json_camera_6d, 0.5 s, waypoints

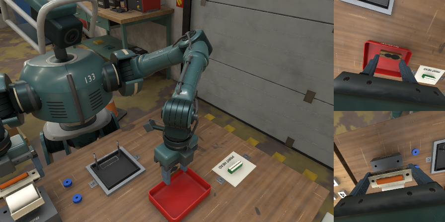R -368 180 559, 0 81 59, 74 -39 54, 99. L 23 171 628, -1 79 61, 74 -40 54, 55. Base. Camera 586, 0 -81 -59
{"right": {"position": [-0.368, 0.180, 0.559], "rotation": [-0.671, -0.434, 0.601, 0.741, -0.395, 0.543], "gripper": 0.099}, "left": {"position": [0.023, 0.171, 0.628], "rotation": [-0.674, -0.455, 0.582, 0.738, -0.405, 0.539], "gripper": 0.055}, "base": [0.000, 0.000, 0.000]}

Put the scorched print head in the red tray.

{"right": {"position": [-0.368, 0.179, 0.558], "rotation": [-0.671, -0.433, 0.602, 0.742, -0.395, 0.543], "gripper": 0.089}, "left": {"position": [0.043, 0.180, 0.626], "rotation": [-0.674, -0.455, 0.582, 0.739, -0.405, 0.539], "gripper": 0.046}, "base": [0.000, 0.000, 0.000]}
